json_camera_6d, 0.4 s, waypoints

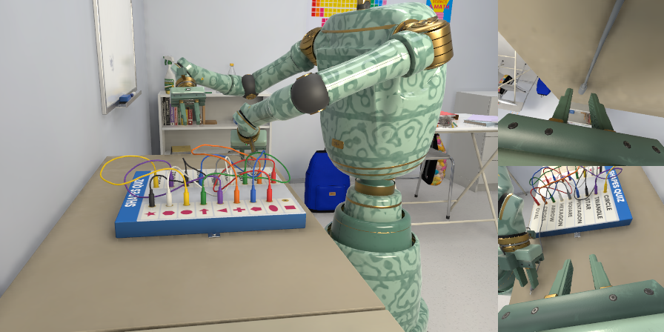R -183 -145 1328, 19 86 -47, -96 7 -25, 30. L 0 -34 1397, 1 50 86, -100 -1 1, 30. Base. Camera 359, 1 -97 -26
{"right": {"position": [-0.183, -0.145, 1.328], "rotation": [0.182, -0.502, -0.845, -0.965, 0.074, -0.252], "gripper": 0.030}, "left": {"position": [0.000, -0.034, 1.397], "rotation": [-0.011, 0.865, -0.502, -1.000, -0.006, 0.012], "gripper": 0.030}, "base": [0.000, 0.000, 0.000]}

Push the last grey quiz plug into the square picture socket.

{"right": {"position": [-0.183, -0.145, 1.328], "rotation": [0.182, -0.502, -0.845, -0.965, 0.074, -0.252], "gripper": 0.030}, "left": {"position": [-0.001, -0.021, 1.400], "rotation": [-0.011, 0.865, -0.502, -1.000, -0.007, 0.011], "gripper": 0.030}, "base": [0.000, 0.000, 0.000]}
